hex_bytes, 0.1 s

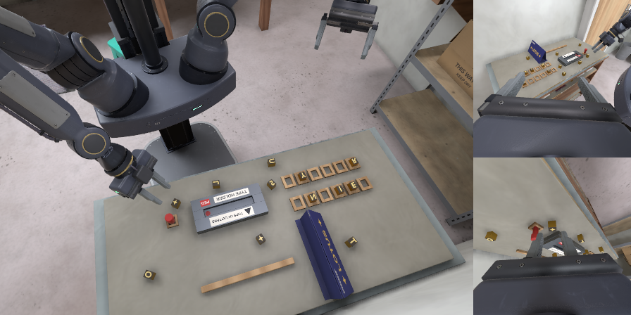R -201 640 247, 47 86 -18, 36 0 93, 36. L 271 456 578, -33 37 -87, -93 4 37, 110. Base. Camera 723, 0 88 48, 100 0 0

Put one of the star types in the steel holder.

80580C89A800800800AC87FC8007F9800800800000800800800
